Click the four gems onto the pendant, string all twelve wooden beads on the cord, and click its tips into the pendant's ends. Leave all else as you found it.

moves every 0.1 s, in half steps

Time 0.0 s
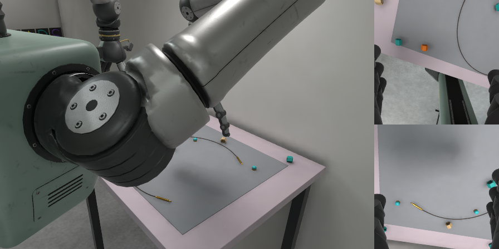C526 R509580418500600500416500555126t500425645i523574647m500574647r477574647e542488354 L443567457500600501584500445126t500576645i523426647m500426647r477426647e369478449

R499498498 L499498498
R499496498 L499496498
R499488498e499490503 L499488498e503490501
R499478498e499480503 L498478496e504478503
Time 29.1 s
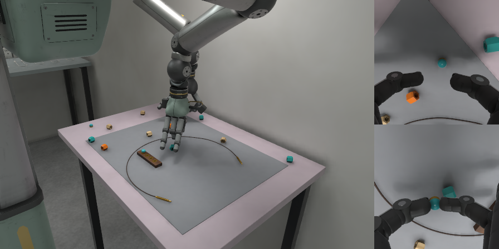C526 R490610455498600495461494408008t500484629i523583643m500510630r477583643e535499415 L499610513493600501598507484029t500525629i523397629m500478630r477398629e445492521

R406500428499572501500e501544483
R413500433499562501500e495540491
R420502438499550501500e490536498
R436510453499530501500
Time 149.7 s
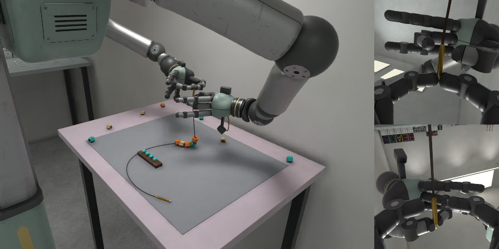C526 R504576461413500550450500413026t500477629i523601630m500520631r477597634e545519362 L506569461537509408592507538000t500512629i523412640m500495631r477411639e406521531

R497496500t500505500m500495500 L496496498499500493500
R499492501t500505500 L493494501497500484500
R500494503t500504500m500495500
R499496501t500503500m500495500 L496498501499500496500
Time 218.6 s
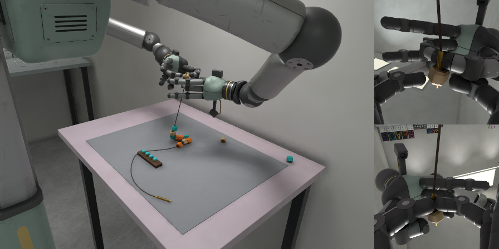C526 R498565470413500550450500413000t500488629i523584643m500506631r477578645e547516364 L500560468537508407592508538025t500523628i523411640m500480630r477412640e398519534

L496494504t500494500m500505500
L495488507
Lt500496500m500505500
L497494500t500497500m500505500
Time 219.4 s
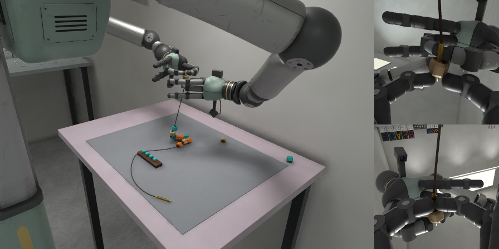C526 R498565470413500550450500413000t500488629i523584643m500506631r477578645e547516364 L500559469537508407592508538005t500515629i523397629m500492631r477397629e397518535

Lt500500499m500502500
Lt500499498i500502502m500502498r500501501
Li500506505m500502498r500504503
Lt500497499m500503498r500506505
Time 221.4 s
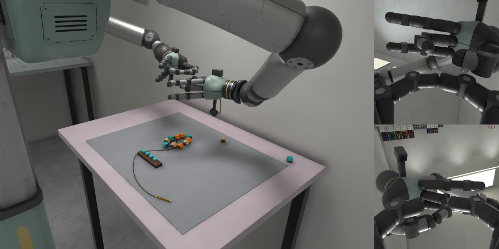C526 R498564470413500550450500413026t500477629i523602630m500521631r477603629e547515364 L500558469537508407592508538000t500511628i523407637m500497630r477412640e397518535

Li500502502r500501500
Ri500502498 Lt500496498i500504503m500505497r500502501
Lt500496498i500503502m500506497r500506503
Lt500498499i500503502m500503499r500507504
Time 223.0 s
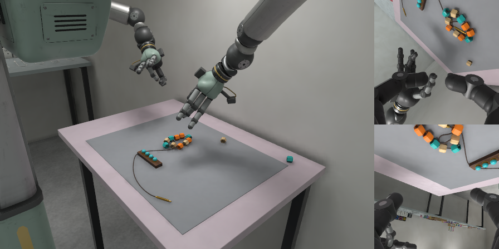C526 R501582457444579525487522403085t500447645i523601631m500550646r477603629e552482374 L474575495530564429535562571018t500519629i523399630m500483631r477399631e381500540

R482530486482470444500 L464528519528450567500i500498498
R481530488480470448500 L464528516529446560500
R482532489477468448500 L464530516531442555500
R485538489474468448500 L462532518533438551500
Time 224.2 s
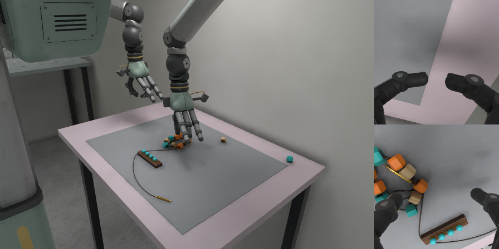C526 R497605452508598481535479409085t500448645i523601631m500550646r477603629e526482428 L454593507505600496422507563018t500519629i523397629m500483631r477399631e387500540

hold
L499498499
hold
hold
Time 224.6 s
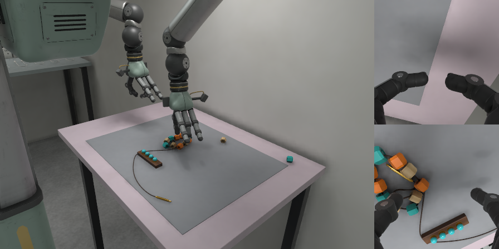C526 R497605452508598481535479409085t500448645i523601631m500550646r477603629e526482428 L454593508506600495423507563018t500519629i523397629m500483631r477399631e387500540

hold
L502498496
hold
hold
R497502497
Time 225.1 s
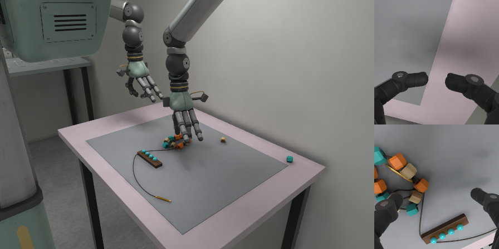C526 R497605452508598481535479408085t500448645i523601631m500550646r477603629e526481428 L454593508506600495423507563018t500519629i523397629m500483631r477399631e387500540

R493520495e498526504
R489536494e500550500
R480532499e499554499
R474516504e493546504
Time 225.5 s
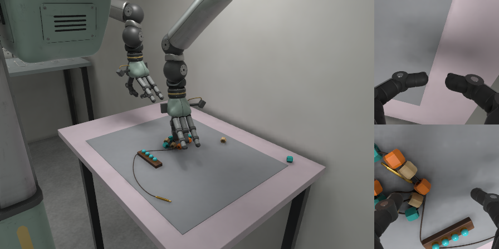C526 R494611452507598481535479408085t500448645i523601631m500550646r477603629e526489428 L454593508506600495423507563018t500519629i523397629m500483631r477399631e387500540

R466506509e490540504
R467502508
R493498501
R520498490
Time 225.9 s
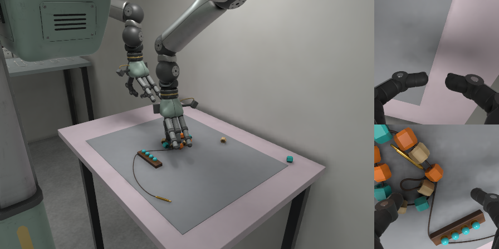C526 R489612454508598481535479409085t500448645i523601631m500550646r477603629e524495429 L454593508506600495423507563018t500519629i523397629m500483631r477399631e387499540

R539498478
R545500473e531500469
R541500477e533514462
R532500485e524514470
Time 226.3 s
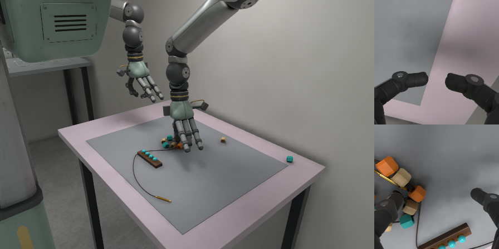C526 R498612450507598481535480408085t500448645i523601631m500550646r477603629e530495422 L454593507505600495423507563018t500519629i523397629m500483631r477399631e387500540

R533500497
R531500507
R516504499 L499498499
R501508486
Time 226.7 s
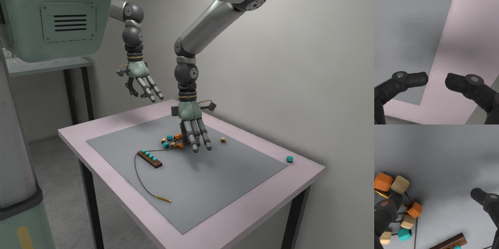C526 R504613450507598481535479408085t500448645i523601631m500550646r477603629e533495420 L454593508506600495423507563018t500519629i523397629m500483631r477399631e387500540

R503508479
R514504477
R522500477
R524498481
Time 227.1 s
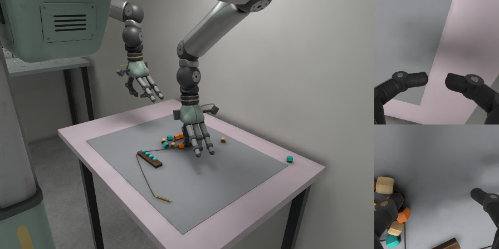C526 R506614446507598481535479408085t500448645i523601631m500550646r477603629e535495416 L454593508506600495423507563018t500519629i523397629m500483631r477399631e387500540

R519498497
R512494511
R504480510
R494464503
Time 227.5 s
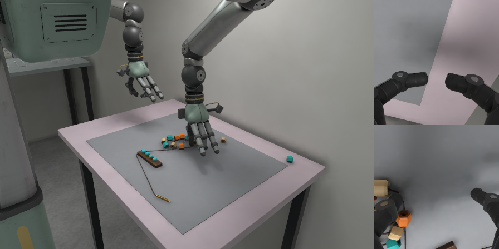C526 R509612447507598481535479408085t500448645i523601631m500550646r477603629e536494416 L454593508506600495423507563018t500519629i523397629m500483631r477399631e387500540

R476452500
R465450500
R474466501
R490488498
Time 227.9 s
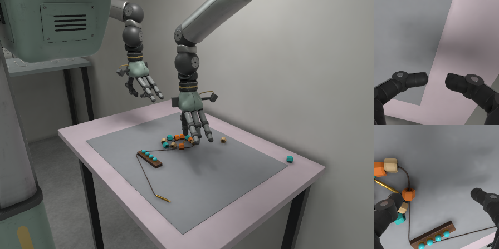C526 R504603448508598481535479408085t500448645i523601631m500550646r477603629e536489417 L454593508506600495423507563018t500519629i523397629m500483631r477399631e387500540

hold
hold
hold
hold
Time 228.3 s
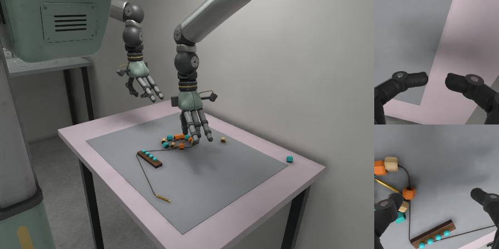C526 R504603448507598481535479408085t500448645i523601631m500550646r477603629e536489417 L454593508505600495423507563018t500519629i523397629m500483631r477399631e387500540

R530502495t500505500i500502498m500496500
R564504491t500509497m500493499
R597506485503508500500t500511493m500490494
R620508481503516500500t500509492i500502498m500489490
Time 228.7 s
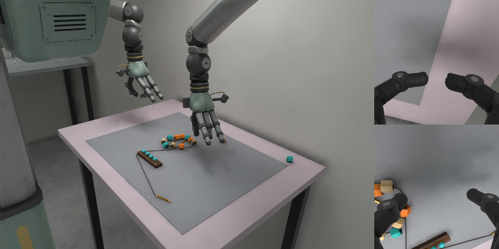C526 R516604447507598481532480407070t500456642i523601631m500543645r477603629e540488410 L454593508506600495423507563018t500519629i523397629m500483631r477399631e387500540

R627508480506522500500t500507492m500489487e536510433
R628508481507526499500t500508490m500490490e532518434
R626510481507528499500t500509492m500490494e521510446
R625508484508530500500t500507494m500497497e515508460
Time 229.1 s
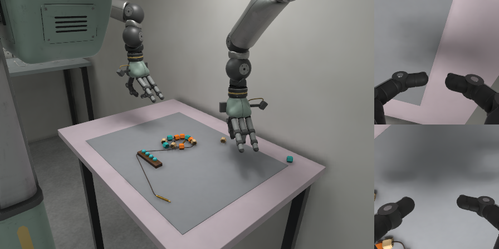C526 R544606443503599484515484402045t500467631i523600631m500529631r477603629e547490397 L454593507505600496423507563018t500519629i523397629m500483631r477399631e387500540

R628506484508532500500t500505497m500497499
R626510481507530499500t500504500m500497500
R618508482507526499500t500501502m500499500
R607506484506522500500t500495505i500501499m500496499r500499501
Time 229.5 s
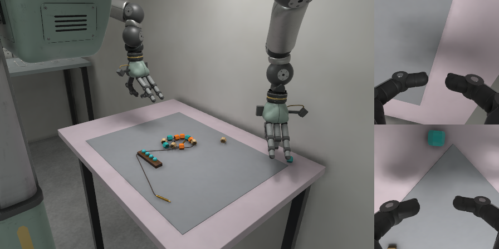C526 R571608440500599490493490401037t500472628i523600631m500526631r477603629e548493392 L454593507506600496423507563018t500519629i523397629m500483631r477399631e387500540

R590502489503516500500t500502501i500503497m500499500r500500499
R567502491501510499500e483538529
R536500495
Ri500504496r500502498
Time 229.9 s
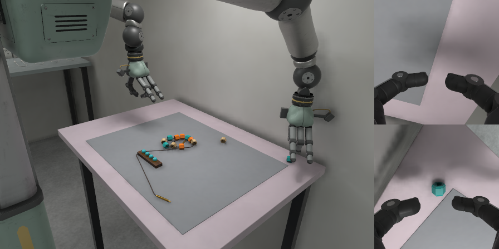C526 R587609439498600491484491402035t500473630i523600632m500525630r477599632e546499396 L454593508505600496423507563018t500519629i523397629m500483631r477399631e387500540

Rr500502498
Ri500503498
hold
Rr500502498
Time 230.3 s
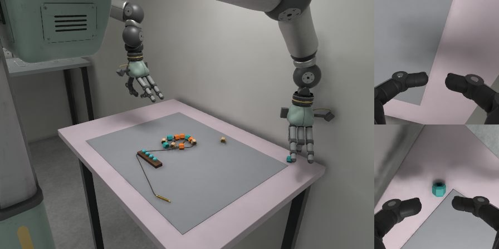C526 R587609439499600491484491402034t500474629i523601630m500525630r477598633e546498396 L454593507506600496423507563018t500519629i523397629m500483631r477399631e387500540

R496500498
hold
Rr500503498
hold
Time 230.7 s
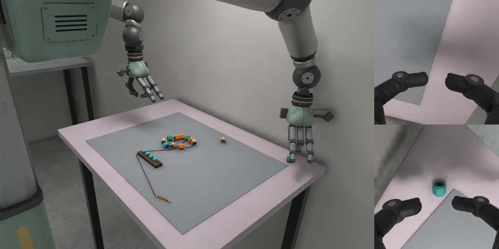C526 R587609439499600491484491402034t500474629i523602629m500525630r477597634e546499396 L454593508505600496423507563018t500519629i523397629m500483631r477399631e387500540

Rr500504497
Rr500504496
L508502488
R497498497r500503497 L526510469e547506498
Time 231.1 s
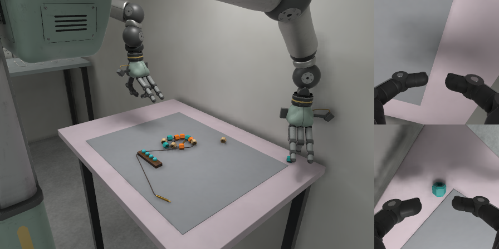C526 R586609439499600491484491402034t500474629i523602629m500525630r477599632e546499396 L455593507506600495423507563018t500519629i523397629m500483631r477399631e388500540

L548518446500496500500e584504495
L566526427500492500500e610514485
L577530415501488501500
L577532412501486501500
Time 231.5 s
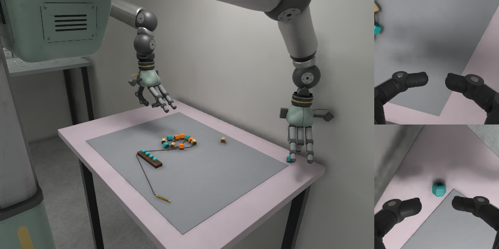C526 R587610439499600491484491402034t500474629i523602629m500525630r477599632e546499396 L468599492505600496419507558018t500519629i523397629m500483631r477399631e409504537

L577530412501484499500e612532454
L574530412500482497500e613512447
Rr500504496 L574528418500484497500e605510440
L571526423500486500500
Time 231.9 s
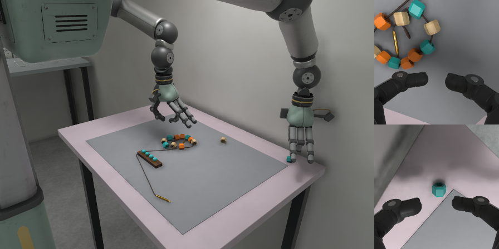C526 R587609439499600491484491402034t500474629i523602629m500525630r477599632e546498396 L486606473506600497413507548018t500519629i523397629m500483631r477399631e434508525

L560524432500488500500
L547518447
L529512466500496497500
L509504486
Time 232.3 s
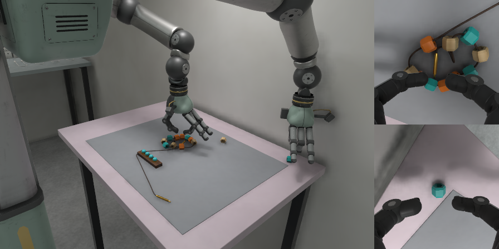C526 R587610438499600491484491402034t500474629i523602629m500525630r477600632e546498396 L497610461506600497410506542018t500519629i523397629m500483631r477399631e446513514

hold
hold
L497498500
hold
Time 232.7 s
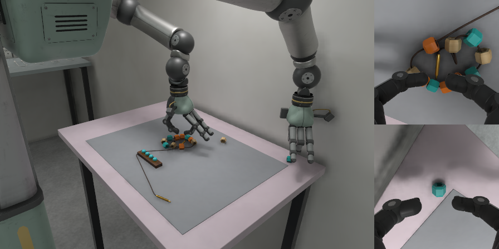C526 R587609439499600491484491402034t500474629i523602629m500525630r477600632e546498396 L497611461507600497410507542018t500519629i523397629m500483631r477399631e446513514

hold
L496498501
hold
hold
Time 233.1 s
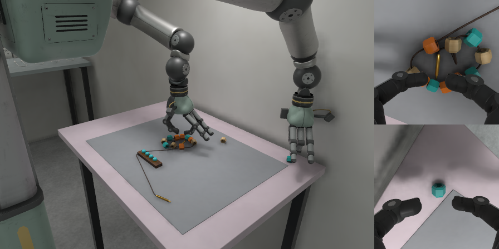C526 R587610439499600491484491402034t500474629i523602629m500525630r477600632e546498396 L497610461507600497410507542018t500519629i523397629m500483631r477399631e445513514

hold
L497526494500502500500t500498500m500502500r500498498
L498552489i500501501m500503499r500499499
L496548493500502500500t500499500i500499500m500501500r500498498
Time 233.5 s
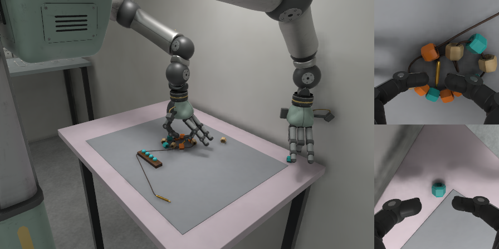C526 R587610439499600491484491402034t500474629i523602629m500525630r477600632e546498396 L497616460506600497410507543016t500518629i523398629m500484630r477399631e446517512

L499528499t500499499i500500501m500502499r500498498
L497514500t500499500m500500501r500497497
hold
Lt500500501i500499499
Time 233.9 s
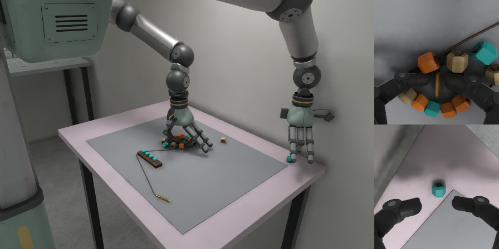C526 R587609439499600491484491402034t500474629i523602629m500525630r477600632e546498396 L497621460506600497410507543014t500517629i523398630m500485631r477400631e445519511

hold
Lt500499500m500502499r500498498
L497502500t500495500m500506500
L497506500
L497506500t500495500m500505500r500497497
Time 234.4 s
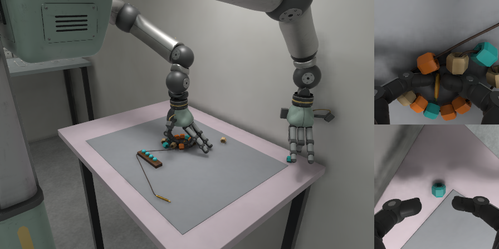C526 R587610439499600491484491402034t500474629i523602629m500525630r477600632e546498396 L497621460506600497410507543006t500513629i523397629m500490631r477401632e445519511

Lt500496500m500506500
Lt500497500m500506499
Lt500497500m500506500
Lt500500499m500502499
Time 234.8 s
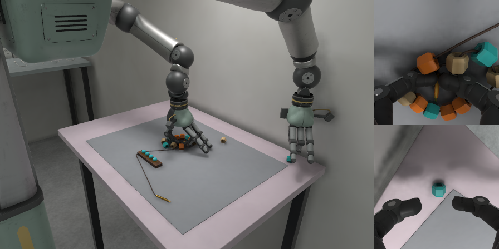C526 R587609439499600491484491402034t500474629i523602629m500525630r477600632e546498396 L497621460506600497410507543000t500511629i523397629m500493632r477401632e445519511

Lt500497498i500503502m500506496r500498498
Li500506505m500507496r500501500
Li500506505r500502501
Lt500496498i500505504r500502501
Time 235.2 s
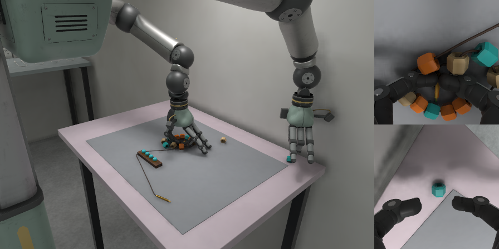C526 R587610439499600491484491402034t500474629i523602629m500525630r477600632e546499396 L497621460506600497410507543000t500511629i523403634m500494631r477406636e445519511

L497498500i500506505m500507496r500501501
L497486500t500495497i500507505m500508495r500501500
L497468500499504499500i500507504m500509495r500501500e502478511
L496438504490518495500i500507504r500502501
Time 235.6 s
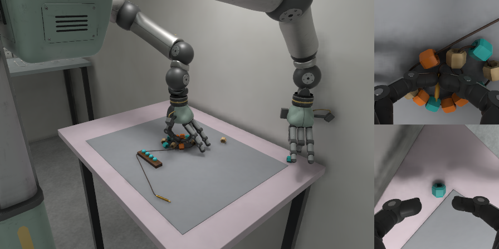C526 R587610439499600491484491402034t500474629i523602629m500525630r477600632e546499396 L497617459507600496412508546000t500511629i523411639m500494631r477409638e446517512

L495412510481536488500i500507504r500507504
L494414514470556479500i500507504
L492428515465570470500i500507504r500507504
L493440517465572461500i500506503r500506503
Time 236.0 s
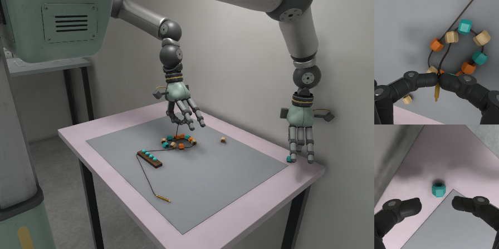C526 R587609439499600491484491402034t500474629i523602629m500525630r477600632e546498396 L496600462517594469443535574000t500512629i523419644m500494631r477416642e431509527

L495446518466570453500e408480550
L493450517467568446500r500504502
L495454515472564442500
L493456517474562435500
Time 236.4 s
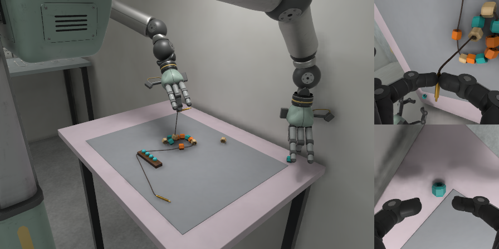C526 R587609439499600491484491402034t500474629i523602629m500525630r477600632e546498396 L495589465528574438503563577000t500512629i523421645m500494631r477421645e412505536

L495456515475556431500r500502501
L495458515477548427500
L495456515477542421500
L493454517479536417500
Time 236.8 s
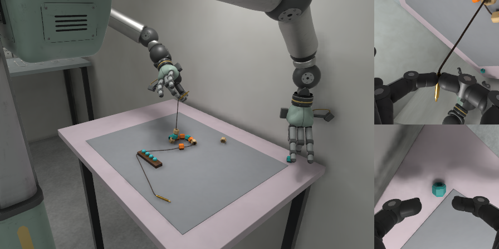C526 R587609439499600491484491402034t500474629i523602629m500525630r477600632e546498396 L495578469536543417563555555000t500512629i523422645m500494631r477422645e400508538

L495452515482530417500
L494450514482522420500
L495452512484514426500
L495454512486508437500
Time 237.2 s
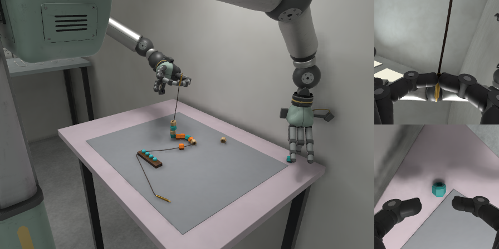C526 R587609439499600491484491402034t500474629i523602629m500525630r477600632e546498396 L494567472538510408591514539000t500512629i523422645m500494631r477422645e396512537

L495458510490504453500
L497472505494502473500
hold
L500498497499500499500
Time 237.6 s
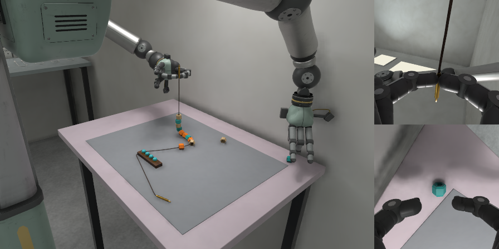C526 R586609439499600491484491402034t500474629i523602629m500525630r477600632e546498396 L494563473537500407593500537000t500512629i523422645m500494631r477422645e395514536

hold
hold
hold
hold
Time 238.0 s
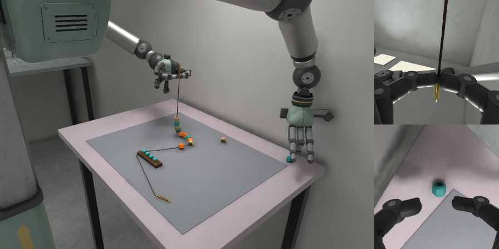C526 R587609439499600491484491402034t500474629i523602629m500525630r477600632e546498396 L494563473537500407593500537000t500512629i523422645m500494631r477422645e395515536

hold
hold
hold
R491514490500508500500t500502499m500498500r500503497
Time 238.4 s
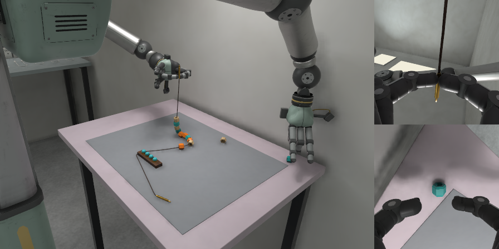C526 R586610439499600491484491402034t500474629i523602629m500525630r477599632e546498396 L494563473537500407593500537000t500512629i523422645m500494631r477422645e395515536

R484532482500514500500t500505499m500495500
R487544485t500505500
R493546493m500495500
R497538497t500503500m500495500
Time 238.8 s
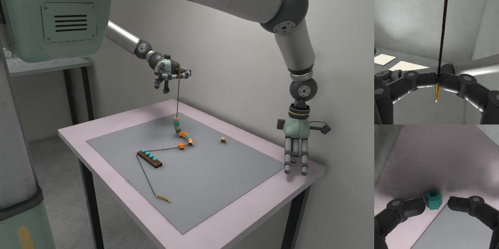C526 R585619436498600491478491403024t500478629i523602629m500519630r477599633e544504396 L494563473537500407593500537000t500512629i523422645m500494631r477422645e395515536

R497526500m500495500
R497512497t500503500
Rt500498501m500499500
Rt500499501i500498502m500496498r500503498
